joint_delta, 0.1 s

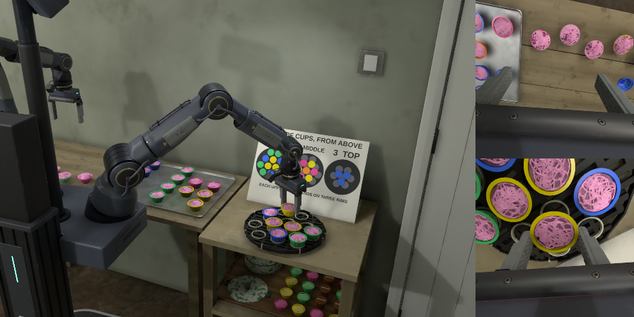R joints 49 39 -13 69 -1 50 -22, 361 -667 834, 7 -5 -100, 58 82 0, 59. L joints -4 10 0 102 -21 70 12, 410 251 1031, 0 0 -100, 0 100 0, 110. Torso joints 495. Base. Camera -1058 -902 1644, 87 27 -41, 30 -95 2

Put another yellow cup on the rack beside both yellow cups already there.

R505523502502503476499497
